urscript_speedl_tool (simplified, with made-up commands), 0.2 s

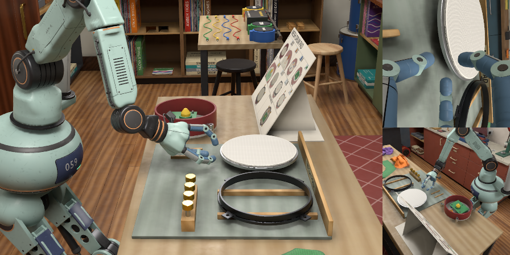R 33 630 1364, 83 50 26, 54 -55 -64, 36, tips 0 -26 147, 22 13 147, -23 13 146. Base. Camera 1538, -1 38 93, 100 3 0

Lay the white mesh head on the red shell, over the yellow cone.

speedl(in_tool([-0.073, 0.021, 0.018, -0.18, 0.28, 0.49]), a=5)
rq_move(191)
set_thumb([0.000, 0.000, 0.000])
set_index([0.000, 0.000, 0.000])
set_middle([0.000, 0.000, 0.000])
set_base([0.000, 0.000, 0.00])
